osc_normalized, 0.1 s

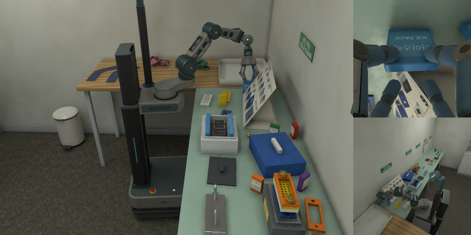R 629 146 952, 4 -34 -94, 63 -72 29, 56, tips 0 -37 157, 37 0 157, 0 37 157, -38 0 157. Base. Camera 164 -1702 1789, -2 86 -52, 100 -1 -5

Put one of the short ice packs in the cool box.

[-0.001, -0.002, -0.029, 0.000, 0.000, 0.000, 0.30, 0.000, 0.000, 0.000, 0.000, 0.000, 0.000, 0.000, 0.000, 0.000, 0.000, 0.000, 0.000, 0.000, 0.000, 0.000]
